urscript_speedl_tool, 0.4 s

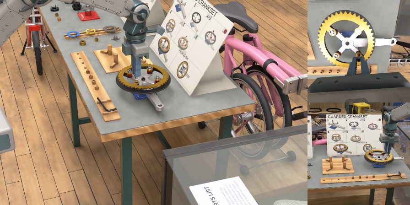R -49 869 1538, 0 100 0, 41 0 -91, 11. Base. Camera 985, 1 54 84, 100 -1 0

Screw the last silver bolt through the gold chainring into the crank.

speedl(in_tool([0.003, -0.001, 0.039, 0.00, 0.00, 0.00]), a=5)
rq_move(255)
set_base([0.000, 0.000, 0.000])
